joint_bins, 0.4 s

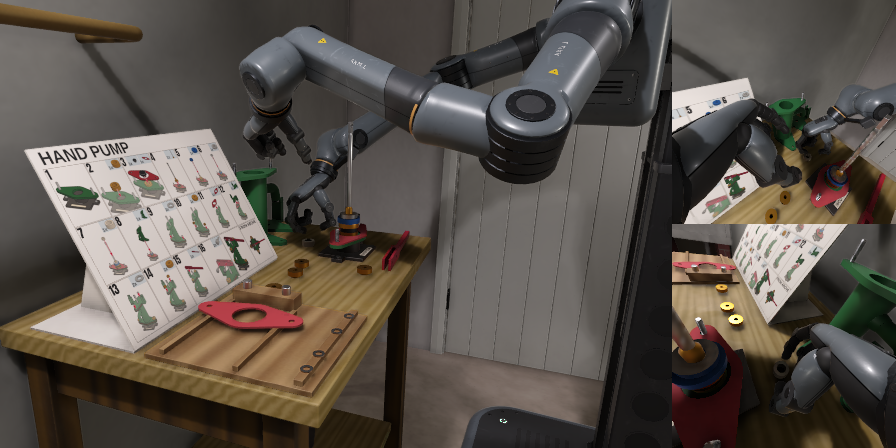R joints 72 19 -91 67 96 -29 13, 574 130 19, -31 19 -93, 67 74 -7, 21, tips 18 20 108, 26 71 109, 6 44 74, -13 40 67. L joints 9 53 3 106 92 -71 11, 544 283 210, -19 -61 -77, -96 29 0, 37, tips 16 -10 123, 27 -82 125, 6 -44 75, -13 -40 67. Torso joints 647. Base. Camera 98 1086 326, 39 -88 -26, -91 -41 1

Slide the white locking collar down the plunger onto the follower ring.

129 124 128 123 128 126 129 54 128 128 128 128 130 129 128 128 129 128 129 129 128 128 128 128 128 128 128 97 128 128 128 128 128 128 128 128 128 128 128 128 128 128 128 128
